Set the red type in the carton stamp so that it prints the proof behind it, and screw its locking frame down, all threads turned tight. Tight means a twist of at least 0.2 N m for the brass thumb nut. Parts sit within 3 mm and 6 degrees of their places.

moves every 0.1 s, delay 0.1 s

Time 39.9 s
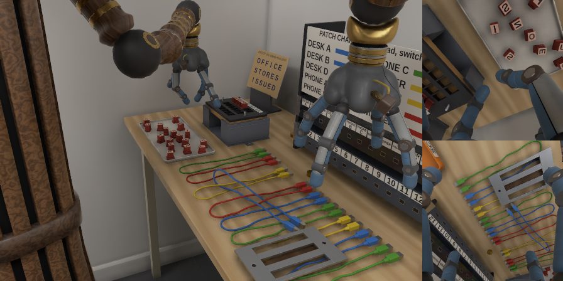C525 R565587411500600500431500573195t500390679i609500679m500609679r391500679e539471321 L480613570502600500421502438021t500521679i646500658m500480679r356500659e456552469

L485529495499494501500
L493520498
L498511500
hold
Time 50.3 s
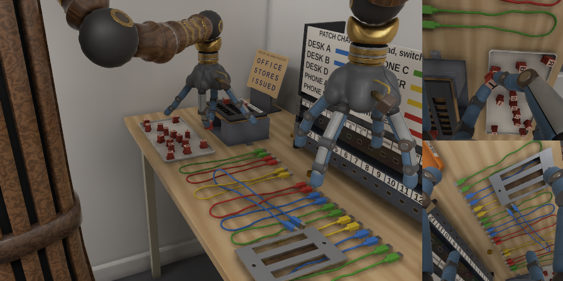C525 R565587411500600500431500573195t500390679i609500679m500609679r391500679e539471321 L499613529500600500461500408012t500515679i641500662m500483679r363500665e451538437

L514487520499548500500e499523533
L514488521499548500500e501520534
L515489522500548499500e501519535
L515490522500548499500e501517536
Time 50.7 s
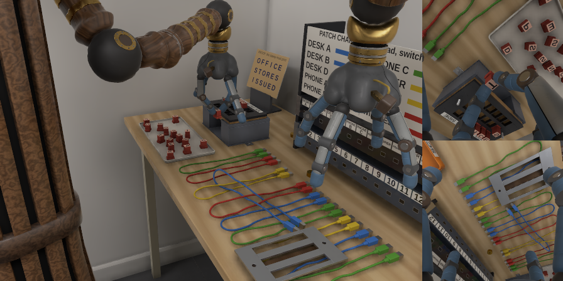C525 R565587411500600500431500573195t500390679i609500679m500609679r391500679e539470321 L505608538499600500409499458012t500515679i641500662m500483679r362500665e450548451

L515491522499547499500e503514536
L515492522499547499500e504511535
L515492522500548499500e505508534
L515493523500547499500e506505533
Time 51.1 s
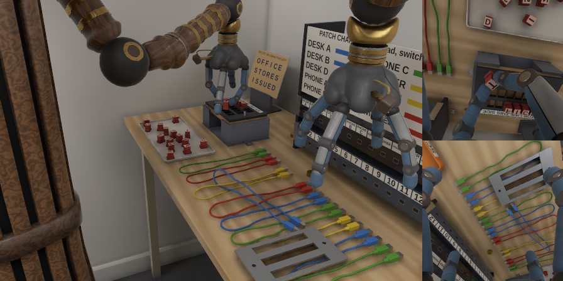C525 R565587411500600500431500573195t500390679i609500679m500609679r391500679e539471321 L513604548499600500405499530012t500515679i641500662m500483679r362500665e451555467

L516496523500545498500e507503531
L514501521500538498500e507501527
L512506518500530499500e506499522
L507511511500519499500
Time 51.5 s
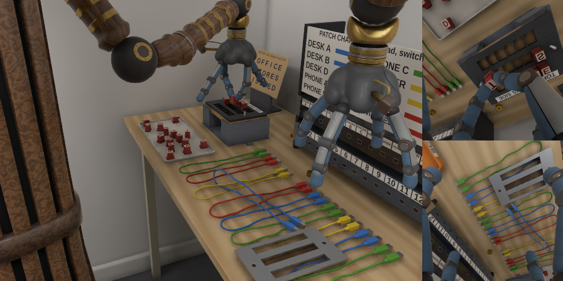C525 R565587411500600500431500573195t500390679i609500679m500609679r391500679e539471321 L520603557499600500444500583012t500515679i641500662m500483679r362500665e454557481

L502514504500509498500
L499511500
L498507499501500499500
hold
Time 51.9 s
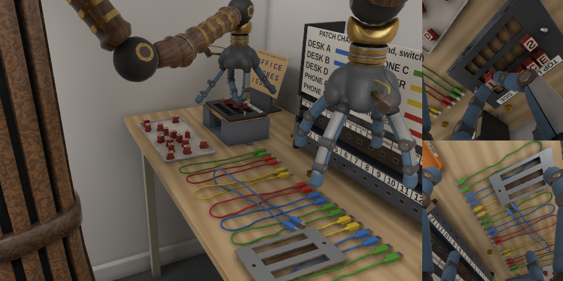C525 R565587411500600500431500573195t500390679i609500679m500609679r391500679e539470321 L522608560500600499460500592012t500515679i641500662m500483679r362500665e453558485

hold
hold
hold
L499501501501499500500
L499502501502499501500
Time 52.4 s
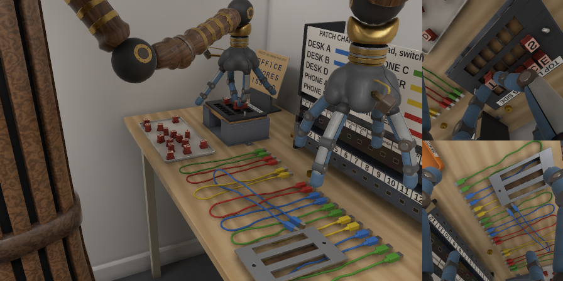C525 R565587411500600500431500573195t500390679i609500679m500609679r391500679e539470321 L522609560500600500460500592012t500515679i641500662m500483679r362500665e452558485

L499504500
L499506500
L499507500
L498507500m501503499
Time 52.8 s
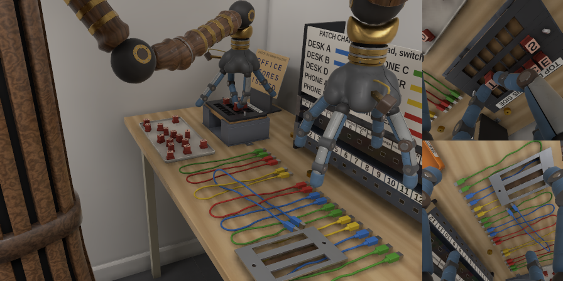C525 R565587411500600500431500573195t500390679i609500679m500609679r391500679e539470321 L522611560499600502459498591012t500515679i641500662m500483679r362500665e451559485

L498504500
hold
hold
Lt500498499m500503499r498500498
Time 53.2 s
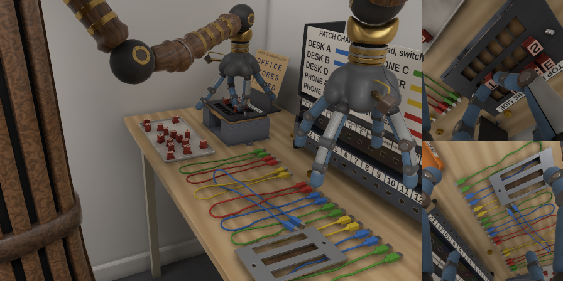C525 R565587411500600500431500573195t500390679i609500679m500609679r391500679e539470321 L522613560499600502459498591013t500515679i641500662m500483680r362500665e451559485

Lt500499500m500501500r499500499
Lt500501500m500499500r499500500
Lt500501500m500499500
Lt500502500m500498500
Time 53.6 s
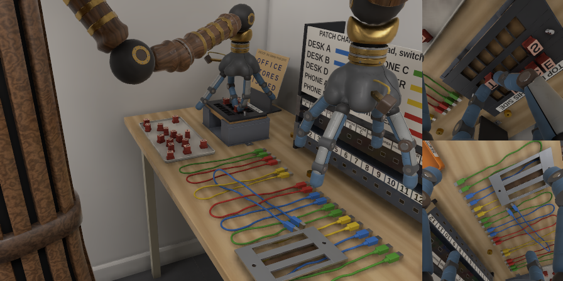C525 R565587411500600500431500573195t500390679i609500679m500609679r391500679e539470321 L522613560499600502459498591014t500516680i641500662m500482680r364500666e451559485

Lt500503500m500497500r499500500
Lt500505500i501500499m500497500r498500499
Li503500497m500498499r496500497
Lt500502499i504500496m500500499r494500495
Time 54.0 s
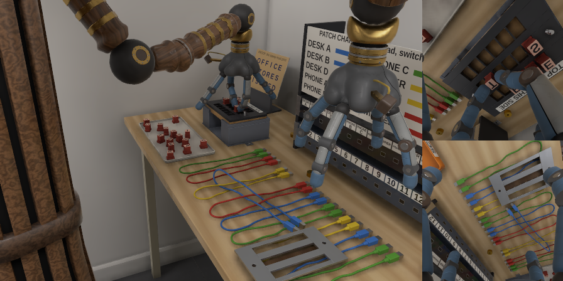C525 R565587411500600500431500573195t500390679i609500679m500609679r391500679e539470321 L522613560499600502459498591022t500520679i640500663m500479680r361500664e451559485

Lr494500495
Lr496500496
Li503500497
L499498500i506500494r498500498
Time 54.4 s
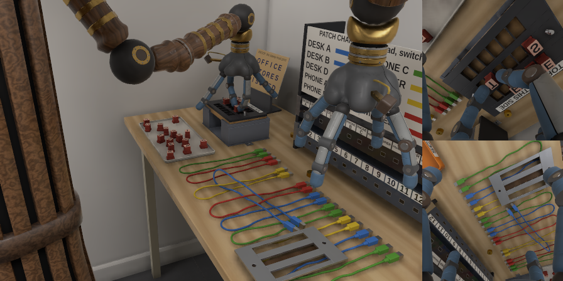C525 R565587411500600500431500573195t500390679i609500679m500609679r391500679e539470321 L522613560499600502459498591023t500521678i640500663m500479679r356500660e451559485

L499491501499499499500
L495483499498497498500r497500497e507495496
L480482489498487499500r495500496e496501486
L465485479499477500500e481509477
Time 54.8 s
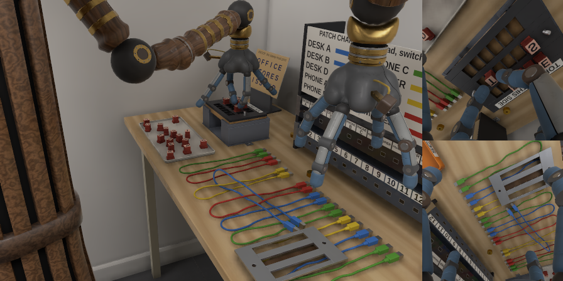C525 R565587411500600500431500573195t500390679i609500679m500609679r391500679e539470321 L522610560500600500457500590023t500521678i640500663m500479679r358500661e452558485

L459494476500474500500
L460503476500474501500e466516482
L462508478499474501500e466514484
L465510480499476501500e470510482
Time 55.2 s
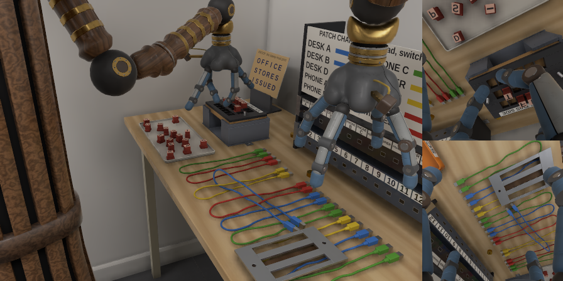C525 R565587411500600500431500573195t500390679i609500679m500609679r391500679e539470321 L506606551501600501428500569023t500521678i640500663m500479679r355500659e439565475

L467511481499477501500e479503474
L468513480498477501500e493491459
L466517478498477501500e504478445
L464522477499478501500e504473444
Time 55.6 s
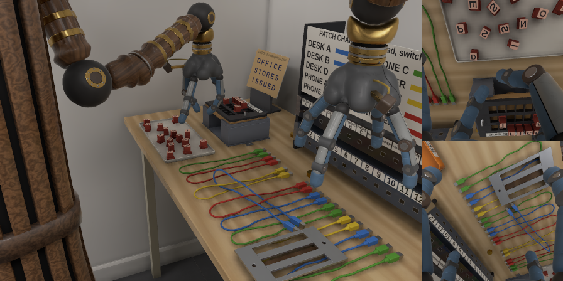C525 R565587411500600500431500573195t500390679i609500679m500609679r391500679e539471321 L490612541502600500406502535023t500521678i640500663m500479679r355500659e429563456

L469526481500485502500e505475455
L478528488e511477468
L489524494e513482482
L496516498500500501500e510489492
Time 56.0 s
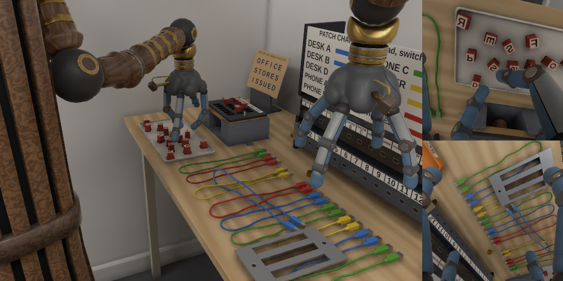C525 R565587411500600500431500573195t500390679i609500679m500609679r391500679e539471321 L480622534501600500402501518023t500521678i640500663m500479679r355500659e431555443

L499507499e506495496
L499502499
hold
L498499500
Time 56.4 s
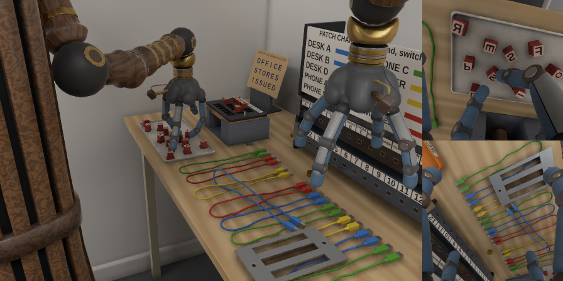C525 R565587411500600500431500573195t500390679i609500679m500609679r391500679e539471321 L479627534501600499402501518023t500521678i640500663m500479679r355500659e434552441

hold
hold
L499507501e508493498
L500513502e516487496
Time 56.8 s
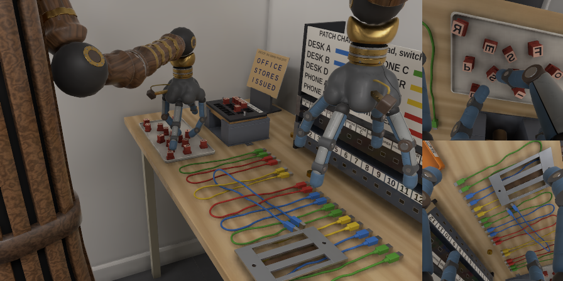C525 R565587411500600500431500573195t500390679i609500679m500609679r391500679e539471321 L479627534500600500402500518023t500521678i640500663m500479679r355500659e434552441

L500512501501499500500e515488496
L499509500t500498500m500503500r499500499e511491496
L498504500t500496500m500505500e510492497
L499501500t500496500m500505500e510491498
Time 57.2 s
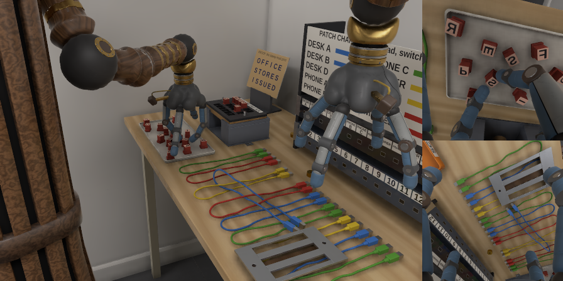C525 R565587411500600500431500573195t500390679i609500679m500609679r391500679e539471321 L479632535500600500402500517022t500521678i640500663m500479679r355500659e440548439

L499500500500500500500t500496500m500506499r498500498e506494499
Lt500499500m500502499e502498500
Lt500499499i504500497m500503498r500500499
Li503500498r501500501
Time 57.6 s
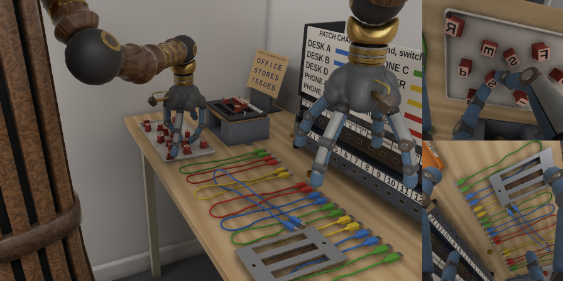C525 R565587411500600500431500573195t500390679i609500679m500609679r391500679e539471321 L479632534500600500402500517015t500518679i640500663m500483679r357500660e442546439

Li501500499r501500501
L498499500t500498499
L498496500e506495498
L499493500e510490497
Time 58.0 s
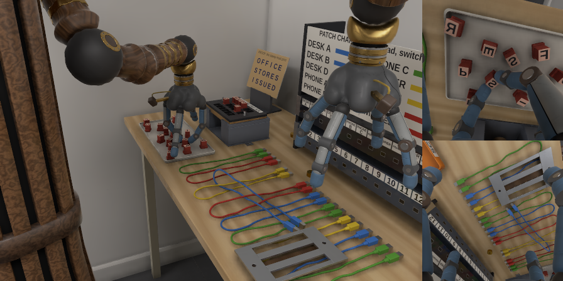C525 R565587411500600500431500573195t500390679i609500679m500609679r391500679e539471321 L479632534500600500402500517015t500518679i640500663m500483679r359500662e442546439

L499486500i502500498r501500500e509490496
L499481501500499500500
L501479502500494500500
L505478503500487500500i503500497r503500502
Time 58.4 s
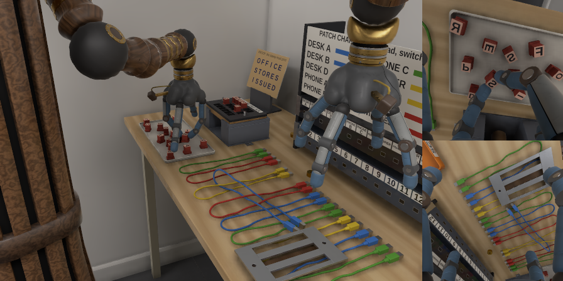C525 R565587411500600500431500573195t500390679i609500679m500609679r391500679e539471321 L479626534500600500401500516015t500518679i637500665m500483679r360500663e447541437

L509480504500478500500
L512482506500469500500e526478503
L514484507500461500500e529474504
L515486508500456500500e534466506
